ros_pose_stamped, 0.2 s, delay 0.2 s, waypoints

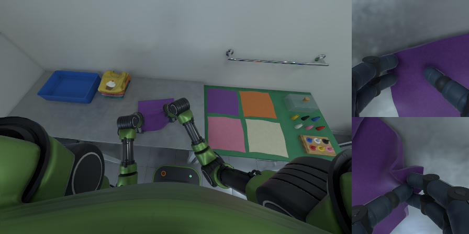R 459 72 61, 0 0 -100, -58 -81 0, 0, tips 0 -6 143, 12 5 147, -12 0 144. L 398 265 19, 0 0 -100, 100 -2 0, 29, tips 0 24 145, 12 -23 146, -12 -23 146. Base. Head 5 62. Camera 96 6 784, 47 4 -88, 9 -100 0
right_pose: {position: {x: 0.4587, y: 0.0720, z: 0.0608}, orientation: {x: 0.952, y: -0.306, z: -0.002, w: 0.001}}
right_gripper: {position: 0.0000}
right_thumb: {thumb_x: 0.0000, thumb_y: -0.0065, thumb_z: 0.1432}
right_index: {index_x: 0.0115, index_y: 0.0049, index_z: 0.1469}
right_middle: {middle_x: -0.0115, middle_y: -0.0003, middle_z: 0.1444}
left_pose: {position: {x: 0.3984, y: 0.2650, z: 0.0189}, orientation: {x: -0.713, y: -0.701, z: 0.000, w: 0.000}}
left_gripper: {position: 0.0291}
left_thumb: {thumb_x: 0.0000, thumb_y: 0.0237, thumb_z: 0.1451}
left_index: {index_x: 0.0115, index_y: -0.0225, index_z: 0.1461}
left_middle: {middle_x: -0.0115, middle_y: -0.0226, middle_z: 0.1462}
base: {forward: 0.0000, left: 0.0000, turn_left: 0.000}
head: {pan: 0.089, tilt: 1.083}

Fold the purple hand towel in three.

right_pose: {position: {x: 0.4589, y: 0.0720, z: 0.0606}, orientation: {x: 0.952, y: -0.306, z: -0.002, w: 0.001}}
right_thumb: {thumb_x: 0.0000, thumb_y: 0.0060, thumb_z: 0.1372}
right_index: {index_x: 0.0115, index_y: -0.0078, index_z: 0.1409}
right_middle: {middle_x: -0.0115, middle_y: -0.0082, middle_z: 0.1409}
left_pose: {position: {x: 0.3979, y: 0.2649, z: 0.0166}, orientation: {x: -0.716, y: -0.698, z: -0.001, w: 0.002}}
left_gripper: {position: 0.0211}
left_thumb: {thumb_x: 0.0000, thumb_y: 0.0191, thumb_z: 0.1452}
left_index: {index_x: 0.0115, index_y: -0.0194, index_z: 0.1471}
left_middle: {middle_x: -0.0115, middle_y: -0.0189, middle_z: 0.1467}
base: {forward: 0.0000, left: -0.0001, turn_left: 0.000}
head: {pan: 0.098, tilt: 1.084}
